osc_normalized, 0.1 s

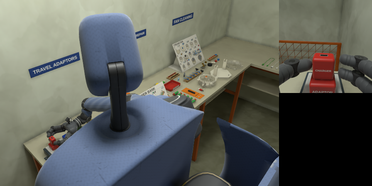R 908 -153 105, -1 99 -14, 100 0 -2, 52, tips 0 -38 161, 15 36 163, -15 37 163. Base. Camera -246 242 1134, 59 -60 -54, -72 -69 -1

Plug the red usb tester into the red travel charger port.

[0.001, -0.033, 0.042, 0.000, 0.000, 0.000, 0.32, 0.000, 0.000, 0.000, 0.000, 0.000, 0.000, 0.000, 0.000, 0.000, 0.000, 0.000, 0.000]
